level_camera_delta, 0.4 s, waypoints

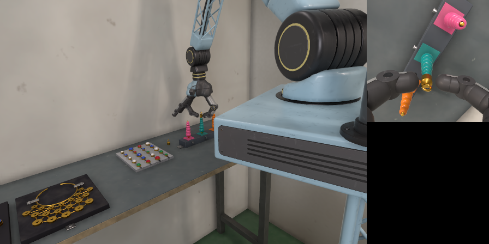R 59 341 1098, 0 100 1, -89 0 46, 20, tips 0 -24 158, 30 124 157, 0 20 160, -30 125 157. Base. Camera 457, -2 31 95, 100 7 0

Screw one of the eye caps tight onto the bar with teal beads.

R500501500500397500499t500500500i500500500m500500500r500500500 B500500500
